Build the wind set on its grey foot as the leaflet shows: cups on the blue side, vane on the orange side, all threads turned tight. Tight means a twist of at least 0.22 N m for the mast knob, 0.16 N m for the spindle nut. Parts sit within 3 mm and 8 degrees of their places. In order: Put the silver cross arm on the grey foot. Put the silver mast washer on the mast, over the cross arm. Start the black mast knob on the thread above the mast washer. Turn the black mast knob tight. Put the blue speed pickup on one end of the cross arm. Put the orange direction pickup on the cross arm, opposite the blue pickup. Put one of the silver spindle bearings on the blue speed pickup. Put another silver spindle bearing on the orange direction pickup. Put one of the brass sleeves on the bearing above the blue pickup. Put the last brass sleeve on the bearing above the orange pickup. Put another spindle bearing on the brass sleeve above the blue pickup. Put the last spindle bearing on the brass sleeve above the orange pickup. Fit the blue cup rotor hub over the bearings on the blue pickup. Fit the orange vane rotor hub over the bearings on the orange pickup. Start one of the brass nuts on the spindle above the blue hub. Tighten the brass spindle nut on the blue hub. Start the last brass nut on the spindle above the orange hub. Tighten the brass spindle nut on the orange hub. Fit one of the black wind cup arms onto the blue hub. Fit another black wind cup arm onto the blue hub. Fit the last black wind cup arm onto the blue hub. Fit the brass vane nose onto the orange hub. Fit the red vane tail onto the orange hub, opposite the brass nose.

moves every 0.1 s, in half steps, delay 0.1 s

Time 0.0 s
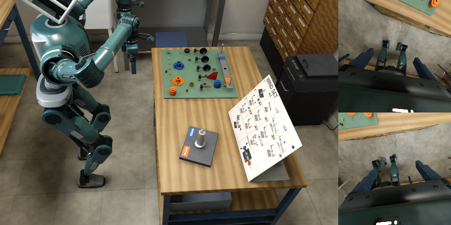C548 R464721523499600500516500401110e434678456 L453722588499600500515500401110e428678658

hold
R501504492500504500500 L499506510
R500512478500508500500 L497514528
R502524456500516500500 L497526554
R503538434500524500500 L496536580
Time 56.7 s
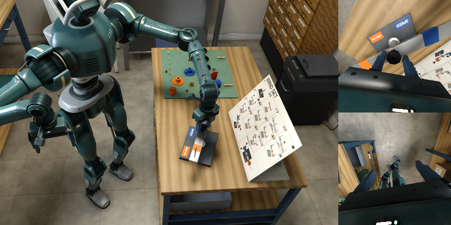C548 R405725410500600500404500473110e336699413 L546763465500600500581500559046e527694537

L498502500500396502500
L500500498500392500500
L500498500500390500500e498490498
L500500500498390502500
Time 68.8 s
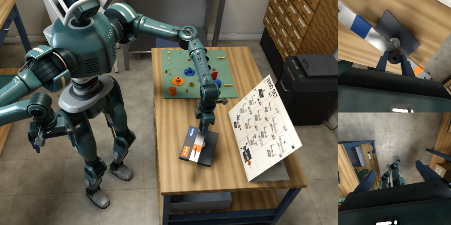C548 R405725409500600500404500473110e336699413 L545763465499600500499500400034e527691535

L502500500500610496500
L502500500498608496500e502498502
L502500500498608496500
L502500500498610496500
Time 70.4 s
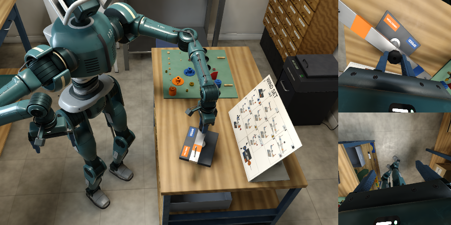C548 R405725409500600500404500473110e336699413 L545763465499600501501499600034e527694535

L502498500496610496500
L502498500498610498500
L502498500498608498500
L502498500498584498500
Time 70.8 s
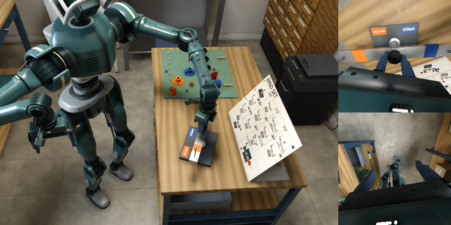C548 R405725409500600500404500473110e336699413 L545763465499600501572500570034e527694536

L502498500498544498500e502492504
hold
hold
hold
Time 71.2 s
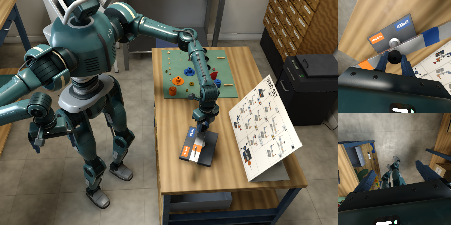C548 R405725409500600500404500473110e336699413 L545763465500600501584500554034e527694536

hold
L502498500498500498512
hold
hold
hold
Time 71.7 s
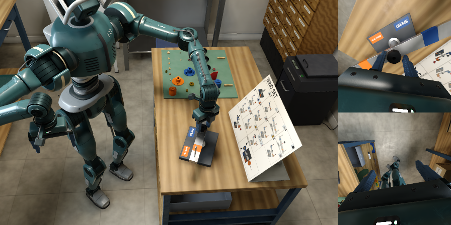C548 R405725410500600500404500473110e336699413 L546763465500600500584499554046e527693536

L500500500500492500500
L500500500500456502500
L500500500498416502500
L498502500498394500500e502500500
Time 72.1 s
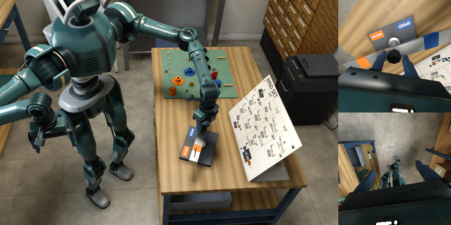C548 R405725410500600500404500473110e336699413 L546763465500600500564500577046e527694536

Re500500500 L500502500500392500500
L500500500500392502500
L500498500498390502500
L500502502500390502500
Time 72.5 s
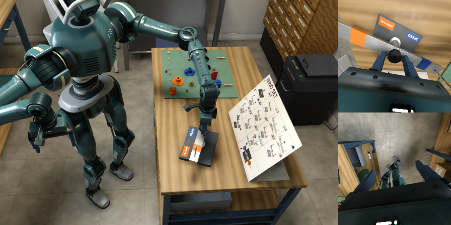C548 R405725410500600500404500473110e336699413 L545763465500600500491500600046e527693536

L500498500500392502500e500498498
L500500498500392502500
L500500498500392500500
L500500500500390500500e498492500
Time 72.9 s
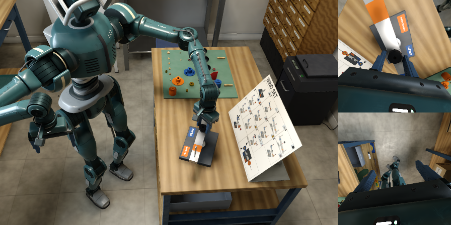C548 R405725410500600500404500473110e336699413 L546763464500600500423500564046e527693536

L498500502498390502500
L500500500498392502500
L500502500500392502500
L500500498500392502500e500494498
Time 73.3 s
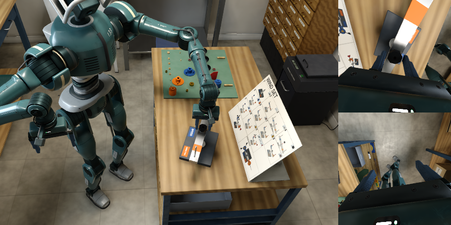C548 R405725410500600500404500473110e336698413 L545763465500600500400500491046e527693536

Re502504498 L500500500500392502500
L500498500500392500500
L500496500498390500500
L498504502498390502500
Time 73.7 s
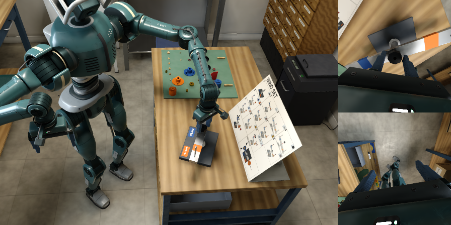C548 R405725410500600500404500473110e336698413 L545763465501600500436501423046e527691536

L502500500498392502500
L500500500500392502500
L500500500500390502500
L500500500500390502500e500492498
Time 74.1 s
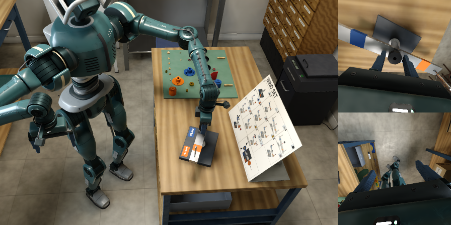C548 R405725410500600500404500473110e336699413 L545763465500600500509500400046e527692536

Re500500500 L500500500500392502500
L500498500500392500500
L500498498498392500500
L500504500498392502500
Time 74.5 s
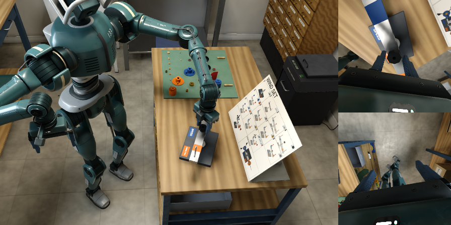C548 R405725410500600500404500473110e336698413 L545763465500600500577500436046e527690535

L500500500498398502500
L500500500500434500500
L498500500500474500500
L500500500
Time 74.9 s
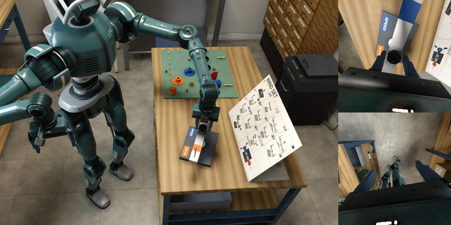C548 R405725410500600500404500473110e336699413 L545763465500600500598500480046e527690535

hold
L500500500500502500460
L500500500500500500460
L500500500500500500460
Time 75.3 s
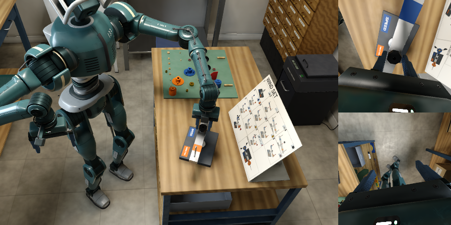C548 R405725410500600500404500473110e336699413 L545763465500600500598500479035e527690535

L502500500500500500465
L502500500500508500500
L502500500500544498500
L502500500500582498500
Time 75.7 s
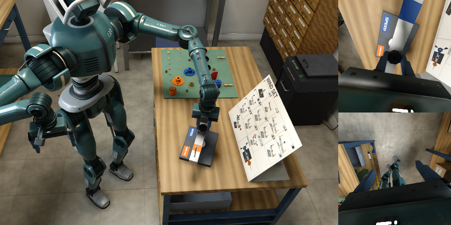C548 R405725410500600500404500473110e336698413 L545763465500600500595500468034e527691536

L502500500500602498500e500496498
L502500500500606498500
L502500500500608496500
L502498500500608496500
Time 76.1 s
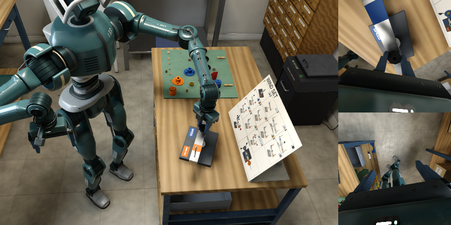C548 R405725409500600500404500473110e336698413 L545763465499600500547500412034e527691536

L502498500500608496500
L502498500500608496500e500496500
L502498500500608496500
L502498500498608496500
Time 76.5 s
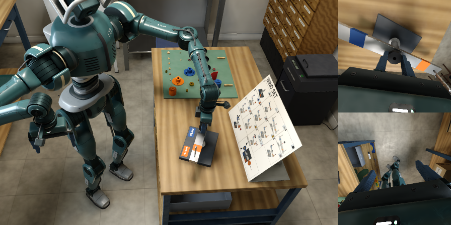C548 R405725409500600500404500473110e336698413 L545763465499600500471500404034e527692535

L502498500498608496500
L502498502498606496500e504500504
L502498502498606496500
L502498502500608496500e502498502
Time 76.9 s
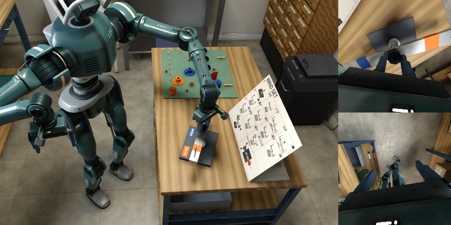C548 R405725409500600500404500473110e336699413 L545763464499600500413499451034e527693536

L502498502500608496500
L502498502500608496500
L502498502500608496500e500494502
L502498502500604496500
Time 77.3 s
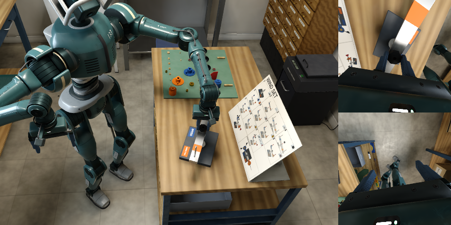C548 R405725409500600500404500473110e336699413 L545763464499600500404499527034e527693536

L502498502500588496500
L502498502500570496500
L502498502498560496500
L504498502498558496500
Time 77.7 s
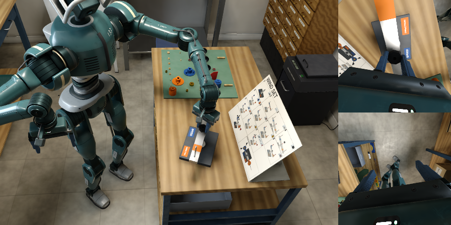C548 R405725409500600500404500473110e336698413 L545763464498600500432499573034e527693536

L504498502498558496500
L504498502498558496500
L504498500498558496500e502490504
L504498500498554496500
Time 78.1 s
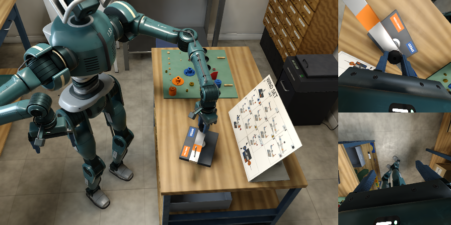C548 R405725409500600500404500473110e336698413 L545763464498600501467499594034e527694535

L504498500498536496500
hold
hold
hold
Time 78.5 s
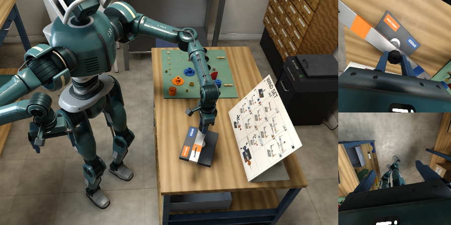C548 R405725409500600500404500473110e336698413 L545763465499600501482499598034e527693535

L504498500498518496500
L504498500498536496500
L504498500498544496500
L504498500498546498500
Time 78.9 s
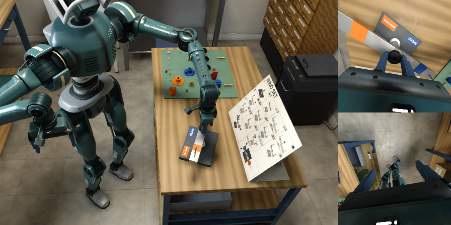C548 R405725409500600500404500473110e336698413 L545763465499600501502499600034e527694535

L504498500498546498500
L504498500498544498500
L504498500498528498500
L504498500498512498500
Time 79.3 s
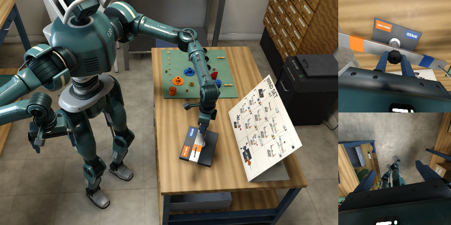C548 R405725409500600500404500473110e336698413 L545763465499600501529499596034e527694536

hold
hold
L504498500498502498512
hold
hold
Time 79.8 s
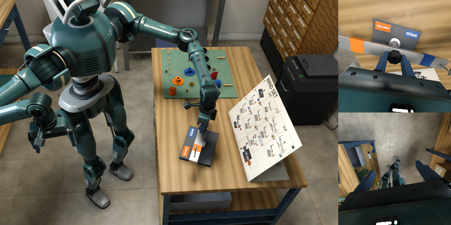C548 R405725409500600500404500473110e336698413 L546763465500600501530499595041e527694536

L498500500
L498490500
L498472500
L503454512500494500510e508468517
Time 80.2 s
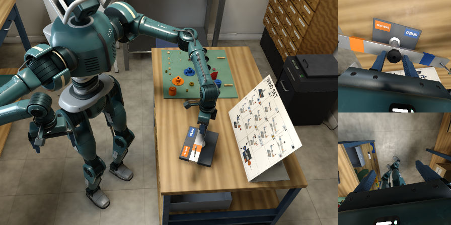C548 R405725410500600500404500473110e336698413 L545762465500600500530500595046e527693537

L511440535500484500500
L518438558500474500500
L523444573498466500500
L524454579500462502500
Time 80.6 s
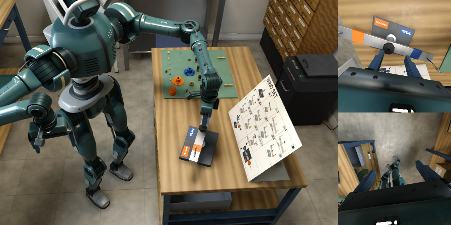C548 R405725410500600500404500473110e336699413 L548750473501600500517500598056e530686548

L526462581500462502500
L524472581500464502500e505480575
L524482581500464500500
L526490581502462500500
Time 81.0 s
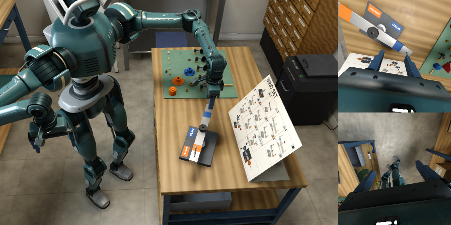C548 R405725410500600500404500473110e336699413 L553743490500600499490501600056e532682564

L526496581502462500500
L526502581500462502500
L526510583500462502500
L526520583500462500500
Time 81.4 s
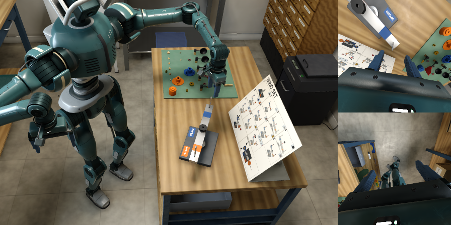C548 R405725409500600500404500473110e336699413 L559742507500600500463500593056e530683579

L528532585500464500500e486508561
L528542585500464500500
L529550587500462500500
L527554589500462500500
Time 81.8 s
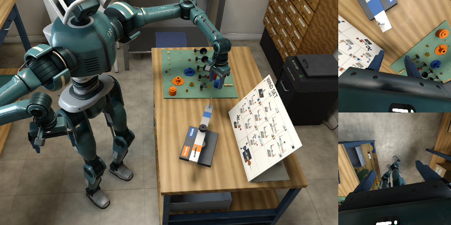C548 R405725409500600500404500473110e336699413 L564749525500600500439500580056e527686591

L529554589500462500500
L529554587500462500500
L529554587500462500500
L527556589500464500500
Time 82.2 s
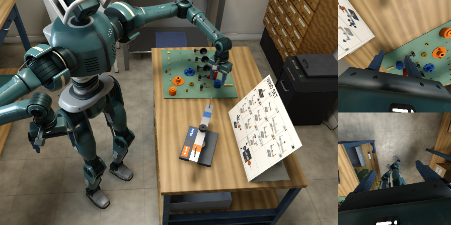C548 R405725410500600500404500473110e336699413 L570761543500600500420500560056e522690601

L527556589500464500500
L527554589500462500500e488510521
L527552587500462500500e490506515
L523544573500468500500
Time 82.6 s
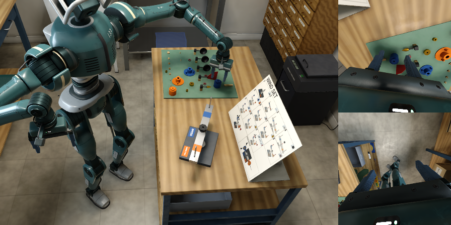C548 R405725410500600500404500473110e336698413 L576772562500600500407500536056e519692606

L517534554500478500500
L509520531500488500500
L505508513
hold
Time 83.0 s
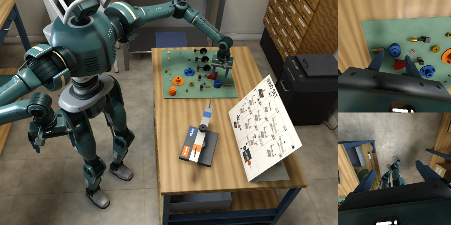C548 R405725410500600500404500473110e336698413 L579778572500600500403500522056e519694606

hold
hold
hold
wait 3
L498518502
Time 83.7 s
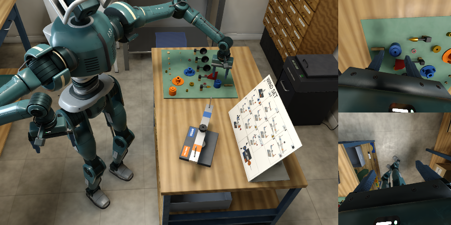C548 R405725410500600500404500473110e336698413 L579778572500600500403500522056e519694606

L496536504
L496554504
L498560502
L500552502
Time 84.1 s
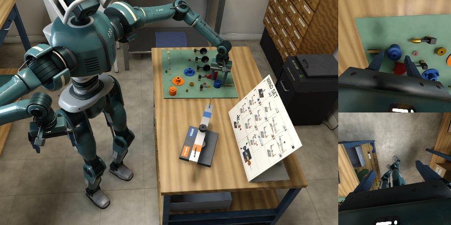C548 R405725410500600500404500473110e336698413 L578788572500600500403500523056e520697604

L500534500
L500516500
hold
hold
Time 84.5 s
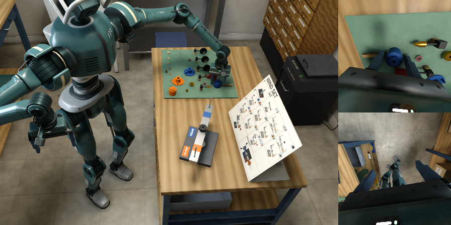C548 R405725410500600500404500473110e336698413 L578793572500600500403500522056e521699602

L500500500500500500460
L500500500500500500460
L500500500500500500460
L500500500502500500460
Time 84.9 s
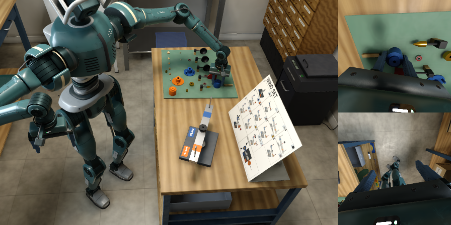C548 R405725410500600500404500473110e336698413 L578793572500600500403500522042e521699602

L500500500500500500490
L500500500500500500490
L500500500500500500490
hold
hold
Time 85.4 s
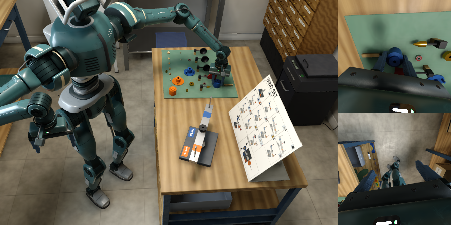C548 R405725410500600500404500473110e336698413 L578793572500600500403500522041e521699602

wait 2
L500486500
L498468498
L493442487
L485426472
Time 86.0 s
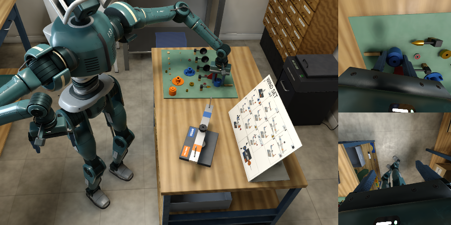C548 R405725410500600500404500473110e336698413 L578787571500600500403500522041e520697605

L476426455
L468436442e497474510
L463444432
L463452432
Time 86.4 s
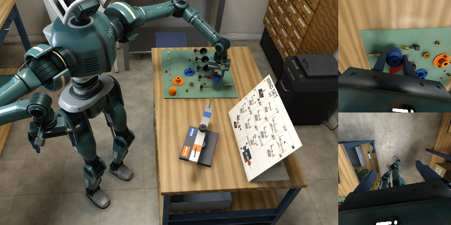C548 R405725410500600500404500473110e336699413 L572773560501600500403501522041e519692607

L471466447
L482478464
L490488481
hold
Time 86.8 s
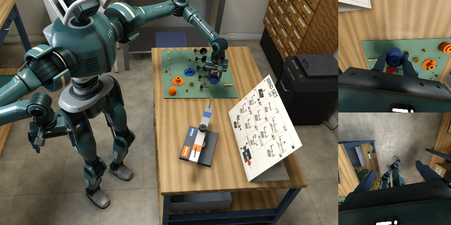C548 R405725410500600500404500473110e336699413 L567767552500600500403500522041e519691606

hold
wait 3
L502502502
hold
hold
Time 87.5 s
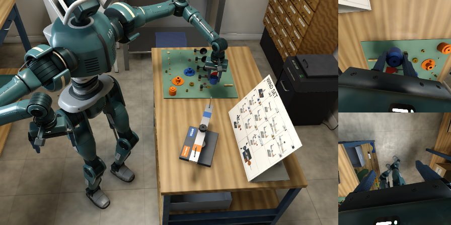C548 R405725410500600500404500473110e336699413 L567767552500600500403500522041e519691606

hold
B502497498
B508491493
B515483486
B520476480
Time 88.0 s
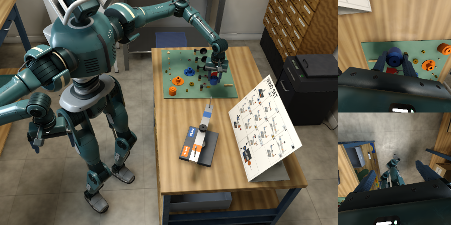C548 R404725407500600500403500474110e334699410 L568767548500600500403500524041e521691599

B522472477
L498498500 B521474478
B516480483
B508489491
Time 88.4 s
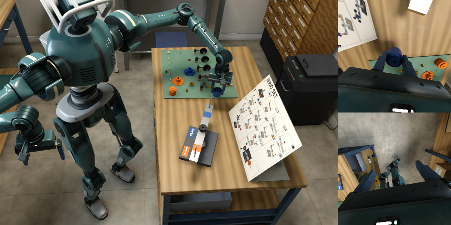C548 R397725393500600500402500480110e328699401 L569767523500600500405500530041e526691579

hold
hold
hold
hold
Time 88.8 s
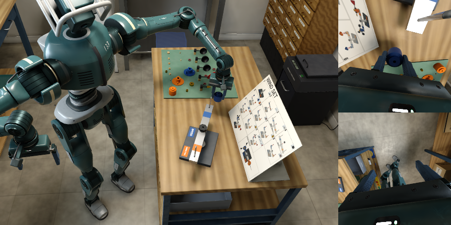C548 R396725392500600500402500481110e327699401 L569767520500600500405500531041e526691578

hold
hold
hold
L495482491
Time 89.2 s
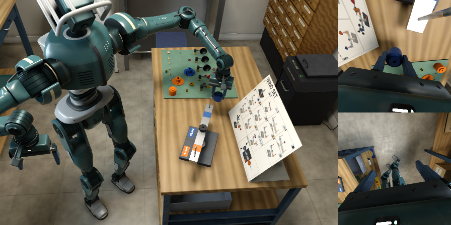C548 R396725392500600500402500481110e327699401 L569767520500600500405500531041e526691578

L490460483
L483432470
L478412460
L475402453
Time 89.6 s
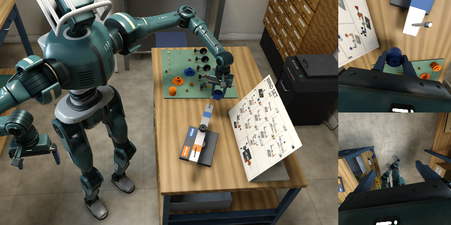C548 R396725392500600500402500481110e327699401 L567757515500600500405500531041e526688577

L471404449
L462426436e516472463
L457452423500500502500
L461478430
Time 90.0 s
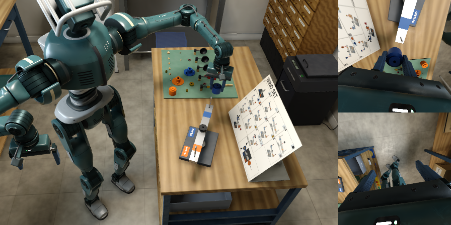C548 R396725392500600500402500481110e327699401 L560740503500600500405500531041e529683570

L471494449
L484500474
hold
hold
